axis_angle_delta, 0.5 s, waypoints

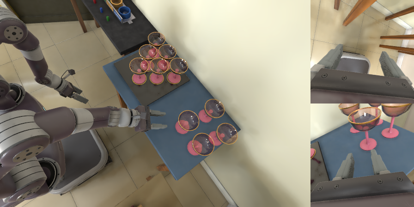R 553 -261 856, 79 -43 -43, -49 -87 -1, 44. L 304 154 628, 40 -33 -85, 6 -92 39, 94. Base. Camera 367 -372 1515, 28 27 -92, 82 -56 9

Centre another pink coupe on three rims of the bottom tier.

right position: 0.4 -2.3 0.0; rotation: -0.27 -0.04 -0.96 1.8
base: 0.0 0.0 0.0
